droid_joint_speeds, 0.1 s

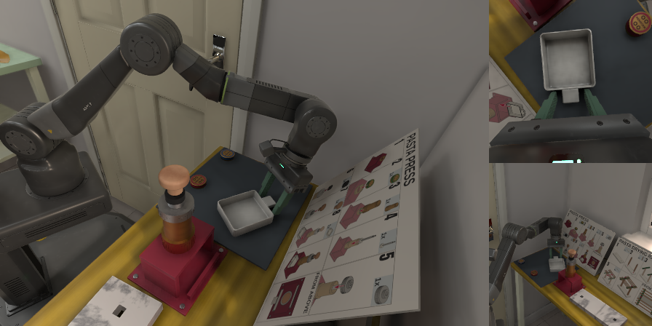R joints 43 59 39 -10 97 147, 458 -508 31, -31 5 -95, 16 99 0, 53. Torso joints 266. Base. Camera 88 -800 515, 53 57 -63, 79 -61 11

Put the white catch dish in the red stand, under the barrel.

[0.01, 0.02, -0.03, 0.00, 0.02, -0.01, 0.88, 0.000, 0.000, 0.000, 0.00]
